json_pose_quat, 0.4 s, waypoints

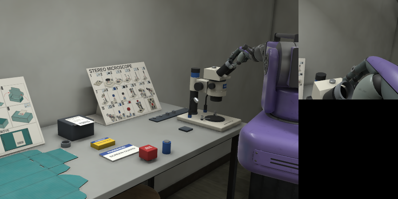R 442 -624 324, 70 -12 -70, 37 -78 51, 32, tips 15 22 122, 24 68 123, 6 69 123, -8 29 64, -17 31 56. Base. Camera -58 901 530, 51 -82 -24, -85 -53 3
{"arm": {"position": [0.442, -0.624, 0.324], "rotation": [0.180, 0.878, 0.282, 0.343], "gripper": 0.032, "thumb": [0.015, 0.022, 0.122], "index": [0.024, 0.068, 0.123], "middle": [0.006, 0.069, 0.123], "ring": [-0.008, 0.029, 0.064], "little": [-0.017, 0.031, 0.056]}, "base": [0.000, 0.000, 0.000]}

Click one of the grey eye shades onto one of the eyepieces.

{"arm": {"position": [0.449, -0.625, 0.317], "rotation": [0.186, 0.878, 0.280, 0.342], "gripper": 0.017, "thumb": [0.018, 0.049, 0.113], "index": [0.022, 0.053, 0.120], "middle": [0.006, 0.056, 0.118], "little": [-0.017, 0.031, 0.057]}}
